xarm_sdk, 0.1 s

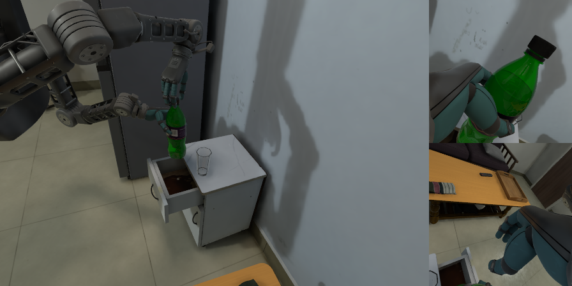R 526 -36 368, 1 1 -100, -54 -84 -1, 43, tips 15 17 124, 24 75 126, 6 76 125, -10 41 66. L 527 43 198, 59 -69 -41, -76 -65 1, 65, tips 14 -8 124, 20 -87 125, 3 -89 125, -14 -90 121. Base. Camera 492 -782 766, 19 77 -61, 98 -17 9
right.set_servo_cartesian([525.8, -36.2, 368.1, -179.3, -0.2, -32.9])
right.set_gripper_position(383)
right.move_thumb(15.0, 17.4, 124.4)
right.move_index(23.8, 75.2, 125.6)
right.move_middle(6.0, 76.1, 125.4)
right.move_ring(-9.8, 40.5, 66.3)
left.set_servo_cartesian([527.4, 42.7, 198.5, 178.9, -65.9, -48.4])
left.set_gripper_position(580)
left.move_thumb(14.5, -7.8, 124.4)
left.move_index(19.6, -87.5, 125.4)
left.move_middle(3.2, -89.0, 125.5)
left.move_ring(-13.5, -89.6, 121.4)
base.move(0.0, 0.0, 0.0)

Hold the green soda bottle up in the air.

right.set_servo_cartesian([526.7, -36.3, 368.3, -179.3, -0.2, -32.9])
right.set_gripper_position(381)
right.move_thumb(15.2, 17.5, 124.4)
right.move_middle(6.0, 76.0, 125.4)
right.move_ring(-9.8, 40.6, 66.3)
left.set_servo_cartesian([529.0, 21.4, 201.0, 179.0, -65.9, -50.9])
left.set_gripper_position(449)
left.move_thumb(19.0, -36.7, 120.4)
left.move_index(20.1, -69.6, 124.3)
left.move_middle(4.1, -80.1, 124.3)
left.move_ring(-12.8, -83.9, 121.4)
base.move(0.9, -0.1, 2.1)
